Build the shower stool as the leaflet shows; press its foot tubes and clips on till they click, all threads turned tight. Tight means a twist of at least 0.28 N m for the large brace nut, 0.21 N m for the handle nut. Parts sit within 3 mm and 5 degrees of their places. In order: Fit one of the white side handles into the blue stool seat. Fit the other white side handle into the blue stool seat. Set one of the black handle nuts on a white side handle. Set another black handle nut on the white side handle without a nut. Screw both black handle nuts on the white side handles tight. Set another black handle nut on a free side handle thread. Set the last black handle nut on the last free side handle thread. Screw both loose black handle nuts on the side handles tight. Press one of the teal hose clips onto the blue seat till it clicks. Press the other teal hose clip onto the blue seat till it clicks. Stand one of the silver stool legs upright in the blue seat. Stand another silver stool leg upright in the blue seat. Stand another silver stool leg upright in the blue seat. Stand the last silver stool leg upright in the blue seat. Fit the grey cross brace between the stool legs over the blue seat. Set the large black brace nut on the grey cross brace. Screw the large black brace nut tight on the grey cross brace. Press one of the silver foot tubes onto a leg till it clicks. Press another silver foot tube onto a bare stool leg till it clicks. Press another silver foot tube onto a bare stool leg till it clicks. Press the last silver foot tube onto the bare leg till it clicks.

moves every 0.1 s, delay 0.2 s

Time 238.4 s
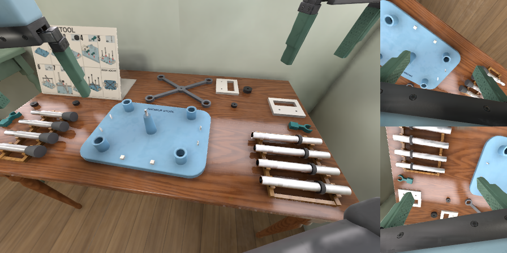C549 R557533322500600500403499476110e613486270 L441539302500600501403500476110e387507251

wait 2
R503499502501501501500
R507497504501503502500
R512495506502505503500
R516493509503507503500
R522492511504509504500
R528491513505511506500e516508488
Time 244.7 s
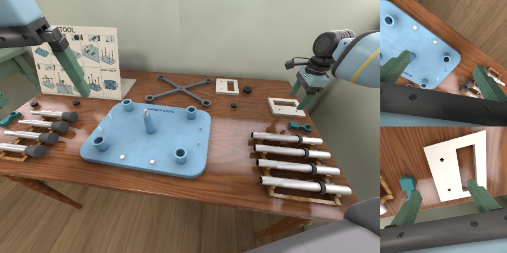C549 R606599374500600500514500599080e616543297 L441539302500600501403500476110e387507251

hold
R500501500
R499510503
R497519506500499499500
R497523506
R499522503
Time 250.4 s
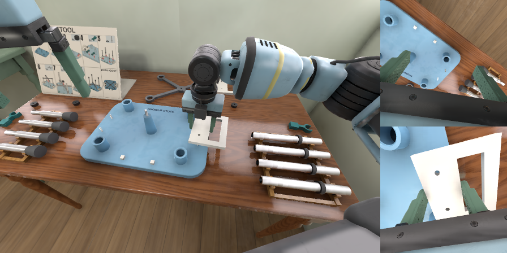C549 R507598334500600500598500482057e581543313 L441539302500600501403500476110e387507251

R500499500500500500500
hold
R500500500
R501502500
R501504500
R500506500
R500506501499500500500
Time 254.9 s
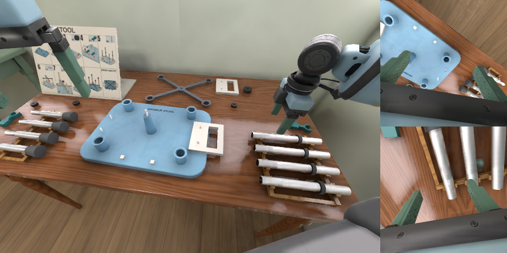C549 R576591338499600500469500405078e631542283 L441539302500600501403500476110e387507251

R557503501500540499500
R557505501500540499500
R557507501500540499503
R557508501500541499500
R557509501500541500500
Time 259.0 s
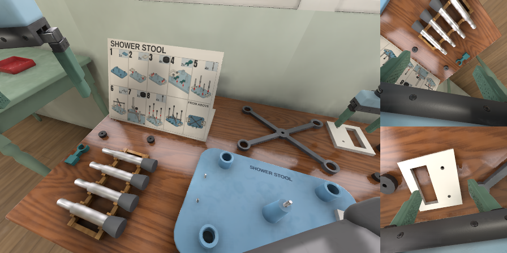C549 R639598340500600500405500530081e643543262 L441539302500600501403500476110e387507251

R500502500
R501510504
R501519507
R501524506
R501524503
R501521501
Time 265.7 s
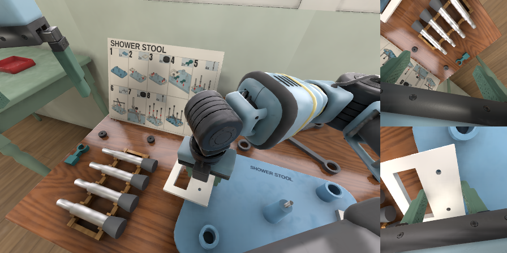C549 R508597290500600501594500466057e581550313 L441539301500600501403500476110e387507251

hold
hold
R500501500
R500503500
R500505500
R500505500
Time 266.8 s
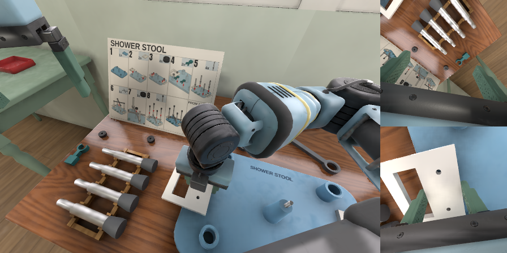C549 R507601289500600500594500466057e580552312 L441539301500600501403500476110e387507251

R500505500
R501505500500500500500
R501506500
R500506500
R500505500
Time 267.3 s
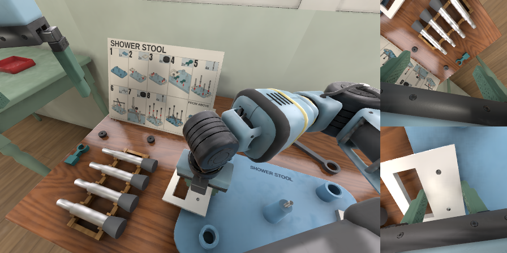C549 R507604289499600501594501466057e581554312 L441539301500600501403500476110e387507251

R500504500
R500502500
hold
hold
R500501500501500500518 L495503502500490500500
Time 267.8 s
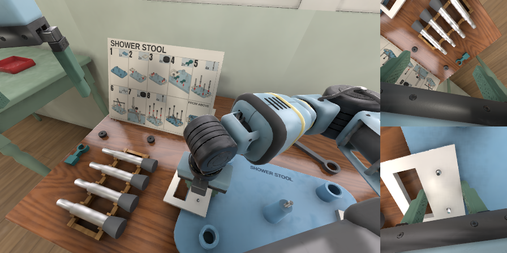C549 R507606289499600500594501466057e581555312 L441539301500600501403500476110e387507251

R499498501 L491507503500479500500
R495485504500497499500 L487510505500470500500
R489471511500493499500 L485512506500465500500e494500493
R476474527500485500500 L483513506500462500500e494499493
R462485541500477500488 L483512505500462500500e494501494
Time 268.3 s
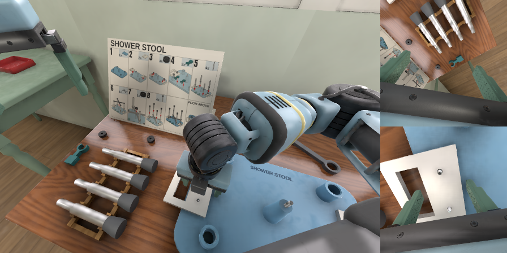C549 R506602290499600501595501469075e579552313 L437542303500600501416500445110e385507249

R456493548499473499500 L484513506499463500500e494503495
R455496549500472499482 L484513506499464500500e495502495
R455495550500472500500 L487510505500469500500
R456495549500472500500 L490507504501476500500
R459496545500473500500 L494504502500487500500
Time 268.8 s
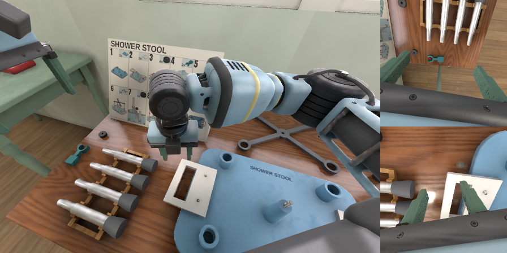C549 R485596312500600500599500512052e560547314 L428549306500600499470499405110e382508246

R462498541501476500500 L498501501500496500500
R469506534501481500500
R479519523501487500500
R490523513501493500500
R496513505 L500500500
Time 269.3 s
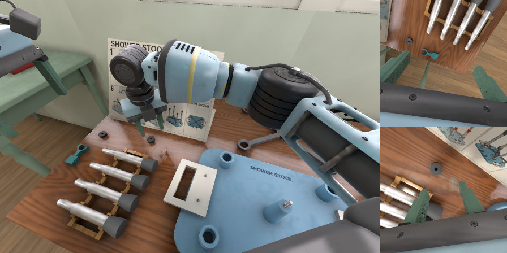C549 R465596333500600499585500552052e537546309 L426551307500600500486500401110e382509246

hold
R500500500
hold
hold
R498513498e501504499
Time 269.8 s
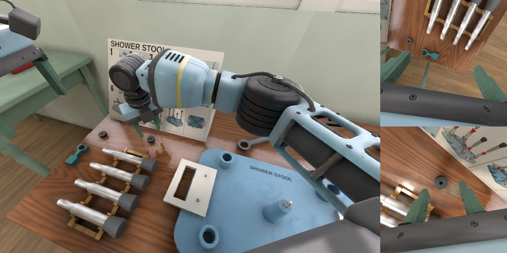C549 R464601336500600500583500555052e536548309 L426551307500600500486500401110e381509246

R496525496e498510498
R497528496500499500500e498513498
R499523499
R500514500
hold
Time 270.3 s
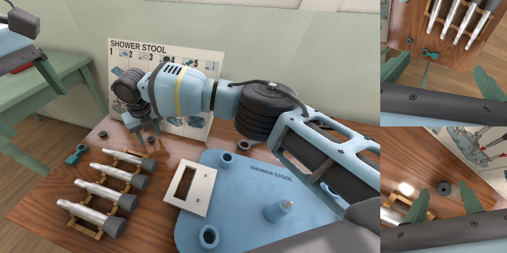C549 R463611334500600500583500556052e535552308 L426550307500600500486500401110e381509246

hold
R500500500500500500460
R501500500500500500460
R500500500500500500460
R500500500500500500467
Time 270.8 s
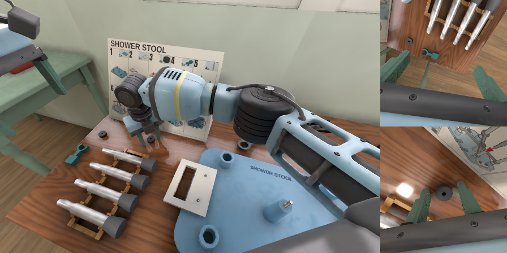C549 R463612334500600500583500556033e535553308 L426550307500600500486500401110e381509246

hold
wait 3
R508487498500502500500 L490506490502492496500
R518474495500503500500 L480512480504483491468e469524469
R534473490500505500500 L470516471505476487500e460536454
R550481485499507500500 L465519467505473484460e461541442
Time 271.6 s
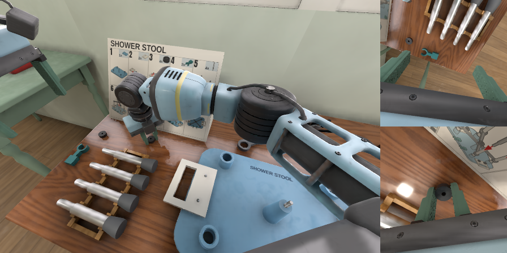C549 R465609334500600500584500554026e540551310 L423552304504600502494502400110e375513239

R559485484499508500500 L464520465504471483462
R560486483499508500500e564495504 L465519466503472482500
R559486483499508500500e562493499 L470515471501477484500
R560486482499508500500e559493495 L477512478500483487500
R560486483499508499500e559494490 L488507488499491493500
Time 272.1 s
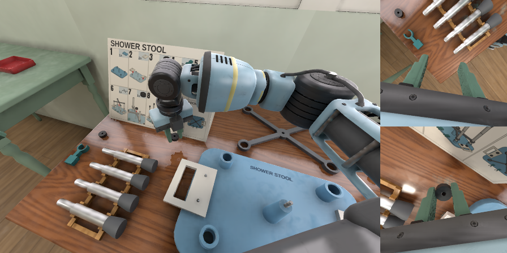C549 R492599326499600501590501543026e572548314 L405562287528594519543505410051e360532206

R560486483499508499500e558494485
R560486484499508500500e557493480 L500500500
R558487483499508500500 L500500500500500500500
R549488485499507500500 L500500500
R538490489499505499500
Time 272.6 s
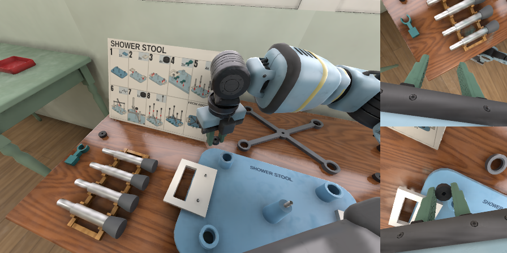C549 R524591317499600501595501530026e604544305 L401564282535591522554500416051e360535200

R522495494
hold
R500500500500500500500
hold
R500500500
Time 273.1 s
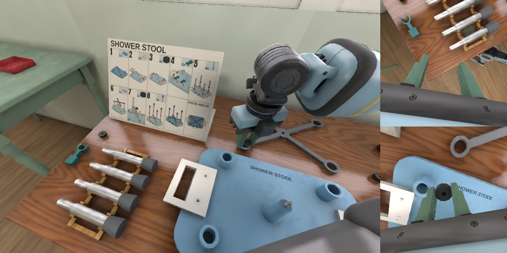C549 R538588313500600500597500524026e613543299 L401564282535591522554500416051e360535200

B501502495
B503507487
B506513477
B508518468
B511522460
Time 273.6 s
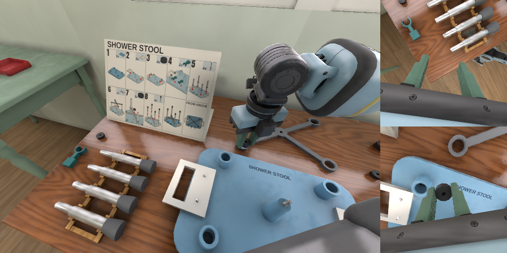C548 R538588313500600500597500524026e613543299 L401564282535591522554500416051e359535200

B513526453
B515530446
B516532441
B517534437
B518535435
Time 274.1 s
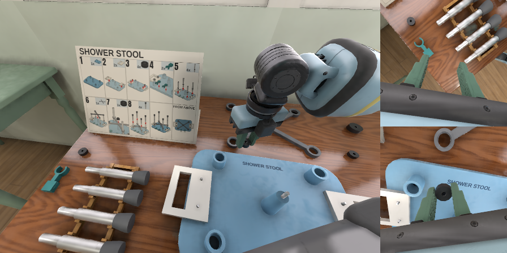C548 R538588313500600500597500524026e613543299 L401564282535591522554500416051e360535200

B519536433
B519536434
B518535435
L500500500 B517534438
B516531443
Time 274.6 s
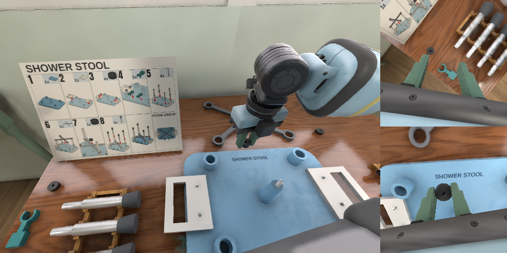C549 R538588313500600500597500524026e613543299 L401565282535591522554500416051e360535200

B514528448
B512525455
B510521462
B508516471
B505511480
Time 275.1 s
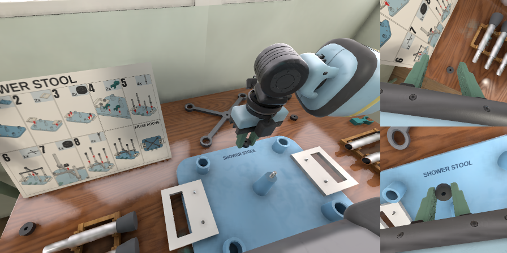C549 R538588313500600500597500524026e613543299 L401565282535591522554500416051e360535200

B503506489
hold
hold
hold
L483505497501498499500
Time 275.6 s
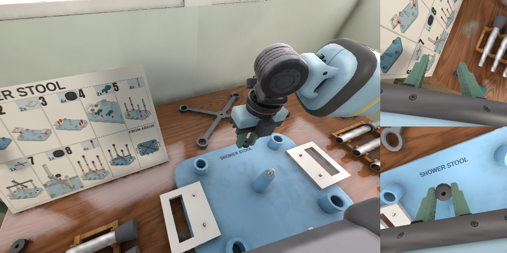C549 R538588313500600500597500524026e613543299 L401564282535591522554500416051e360535200

L465511493502495497500
L453515490503493496500
L448516490503493496500
L446518495504492496500
L446520502504491496500
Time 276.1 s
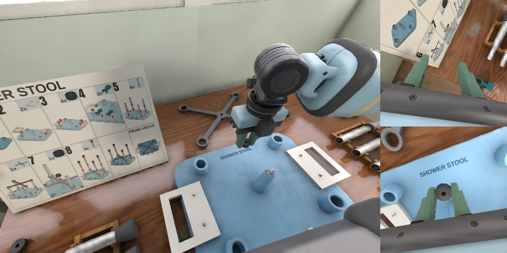C549 R538588313500600500597500524026e613543299 L383570279537589528561500420051e360540189

L450522515504490496500
L456523528505489496500
L465522540505489496500
L473520548504490496500
L482519553504490497500e498496543
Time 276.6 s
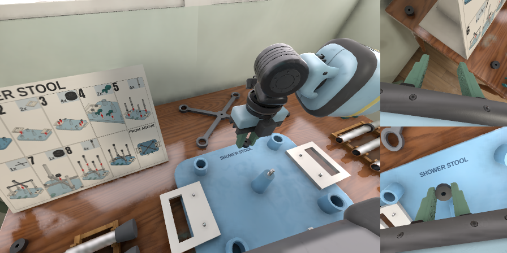C549 R538588313500600500597500524026e613543299 L358581288538582542574500433051e360541192

L489519553504491498500e501496544
L496516551504492499500e503499543
L503516547503493499500e505502538
L511514542502494499500
L518513536501496499500
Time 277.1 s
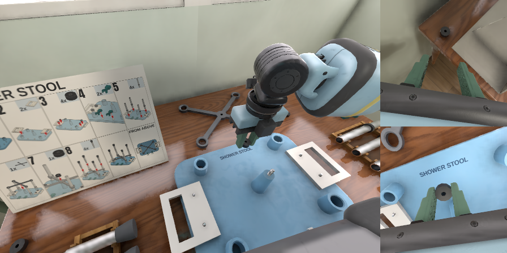C549 R538588313500600500597500524026e613543299 L352591315535578552583500445051e361541215

L523511530501498500500
L525509526501498500500
L525508522
L522507519500499500500
L513504512
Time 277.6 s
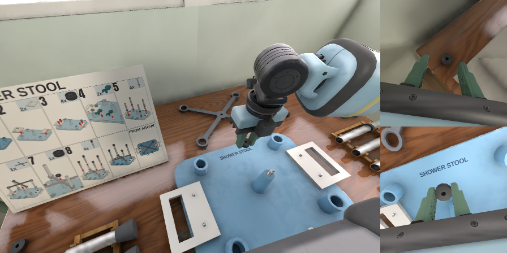C549 R538588313500600500597500524026e613543299 L363597330533577555586500449051e364542227

hold
hold
L500500499
L500502499
L501514499
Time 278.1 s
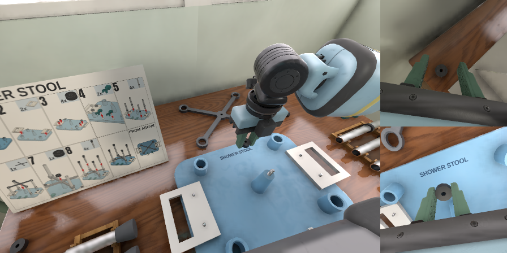C549 R538588313500600500597500524026e613543299 L367598333533577555586500449051e365543229

L501525498
L501529498
L500524499
L500514500
hold
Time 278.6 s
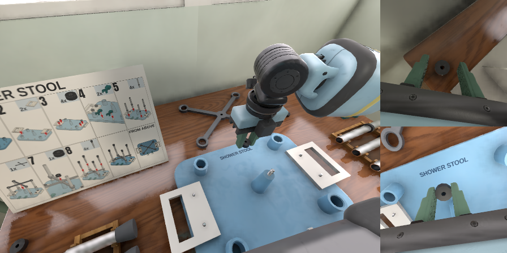C549 R538588313500600500597500524026e613543299 L367609333533577555586500449051e365547230

L500500500
L500500500500500500460
L500500500500500500460
L500500500500500500460
hold
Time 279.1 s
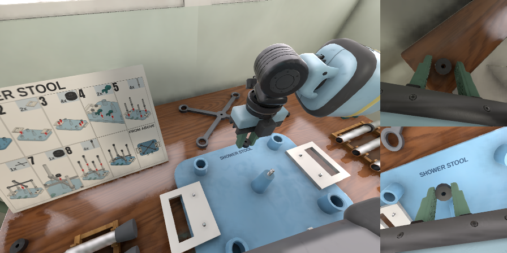C549 R538588313500600500597500524026e613543299 L367610333533577555586500449027e365548230

hold
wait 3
R500501505500509500500 L497487491e496490488
R499502510500519500500 L492477478e491485475
R499503514500527500500 L485480460
R498503516501530500500 L481492445500501500500
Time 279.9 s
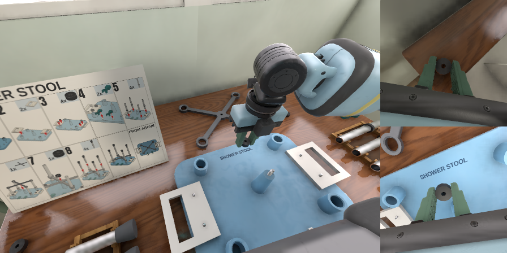C549 R537589315500600500599500511026e612543300 L365605328532577555586500449026e363544225

R498503515501527500500 L478496438500502499500
R499502512500521500500 L480497436
R500501507500511500500 L489496435500503500500
L499492435500504500500
L514488439500506499500
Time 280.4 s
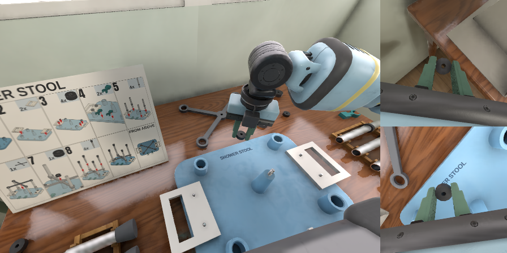C549 R537590322500600500595500470026e611545301 L356602296534576555585501447026e360544194

L529486444499507499500e513501444
R500500500500500500500 L542485451499508500500e515503449
L550482459500508500500e517504456
L556482466500508499500e516504466
L560482473499508499500
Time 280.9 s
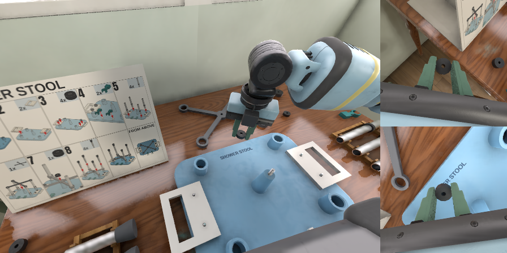C549 R537590322500600500595500469026e610544301 L372594268539577551578501438026e367545166

L563483484499508499500
L565484495500508499500
L563486510500507499500e489498520
L560489523499506499500e479499541
L553492537
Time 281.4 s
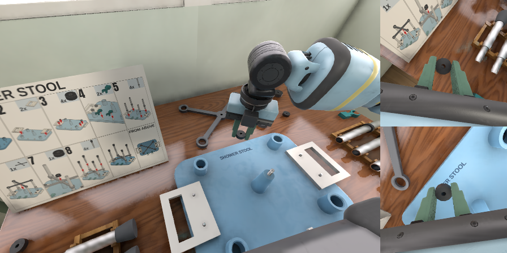C548 R537590322500600500595500470026e610545301 L405586262546577545569500428026e369544162

L546495547500502500500
L542497552
L539497552501501500500
L533497546501501500500
L525498536
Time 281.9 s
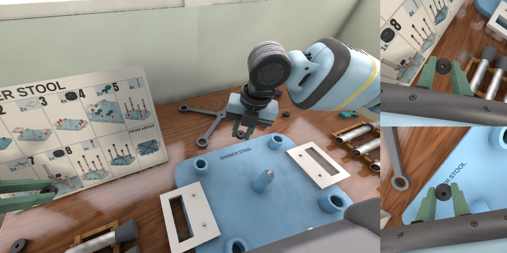C549 R537590322500600500595500470026e610545301 L430583286548577542566500425026e359542200

L514499521
hold
hold
hold
hold
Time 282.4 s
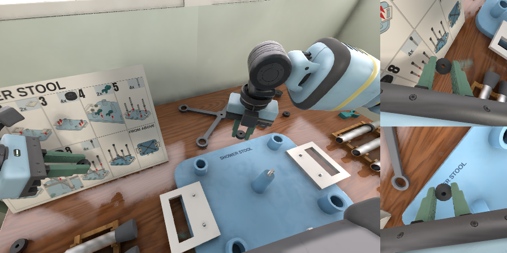C549 R537590322500600500595500470026e610545301 L437582296549577542565500424026e361541214

hold
hold
L499500501
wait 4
B498496501
B494491502
B491485504
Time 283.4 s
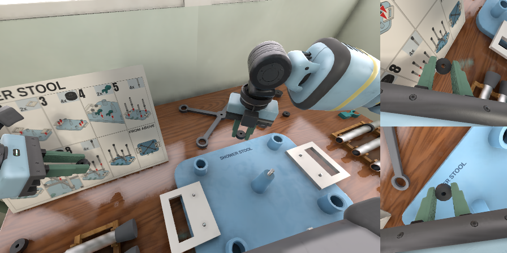C549 R537590322500600500595500470026e611545301 L436582296549577542565500424026e361541214

B489481506
B486476507
B484473508
B482470509
B481467510
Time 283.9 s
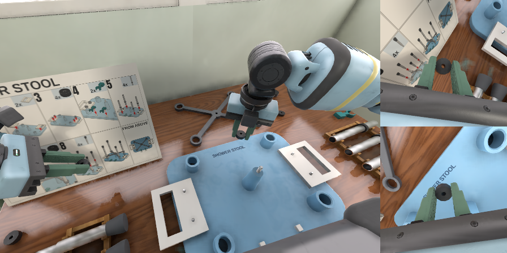C549 R537590322500600500595500470026e612545301 L437583296549577542565500424026e363541213

B479465510
B478463511
B478462511
B478462512
B478462511
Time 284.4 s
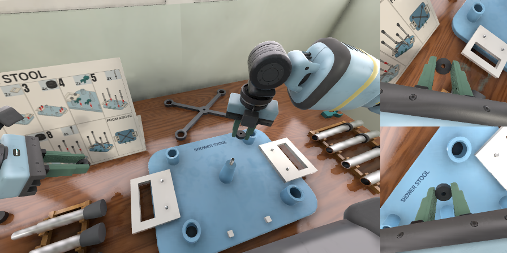C549 R537590322500600500595500470026e612545301 L436582296549577542565500424026e363541213

B479463511
B480465510
B481468510
B483471509
B485475508
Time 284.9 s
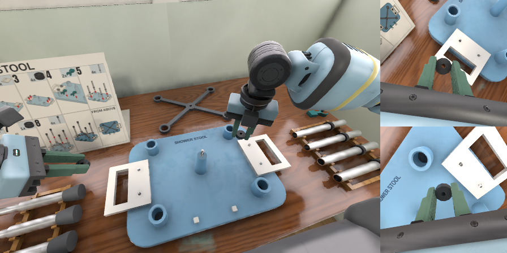C549 R537590322500600500595500470026e612545301 L436582296548577542565500424026e362541213

B487478506
B490482505
B492487504
B495492503
hold
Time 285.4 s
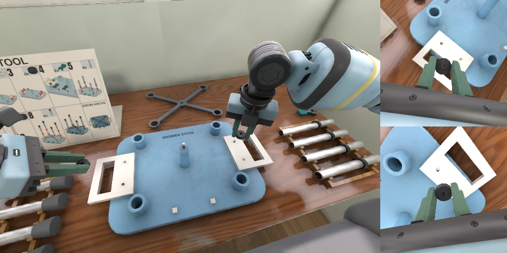C548 R537590322500600500595500470026e611545301 L436582296548577542565500424026e361541213

hold
hold
R499502504500512500500 L507506510500502500500
R499503508500524500500 L516512521500503500500
R498505513500534500500 L522518532500505500500
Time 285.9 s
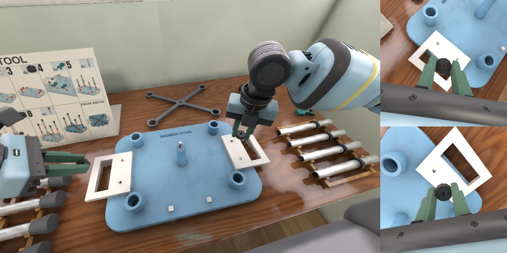C549 R537590322500600500595500468026e610545301 L437583296549577542565500424026e361542216

R497507514500537500500 L524521534500505500500
R497514510501530500500 L518524525500504500500
R498519507501520500500e498505501 L510524513
R500514503500510500500 L503516504
R500505501
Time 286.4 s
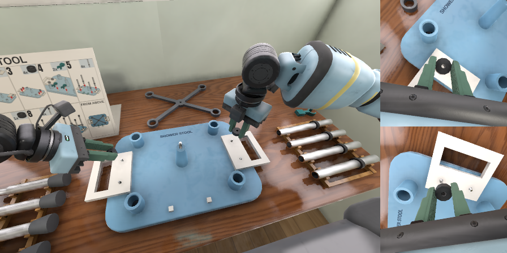C549 R535595328500600500563500422026e608547302 L447593311552577538559500419026e367546234

hold
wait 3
L500499500
hold
hold
hold
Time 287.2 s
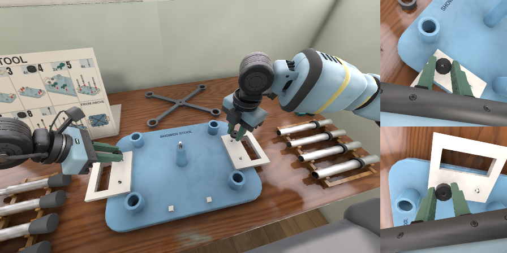C549 R535597329500600500559500419026e608548303 L447596311552577538559500419026e367547234

R500501500 L501501500
R498503500 L502503499
R497505500 L503504499
R497505500 L502505500
R499505500 L501505500500501500500
R500506500 L500506500e500498501
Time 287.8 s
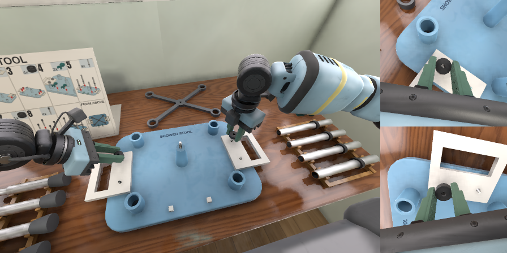C549 R534599329500600500559500419026e607548303 L448597311552577538559500419026e367548235

R500506500 L500506500e500498501
R500506500 L500505500
R500505500 L500506500
R500506500 L500506500
R500505500 L500504500
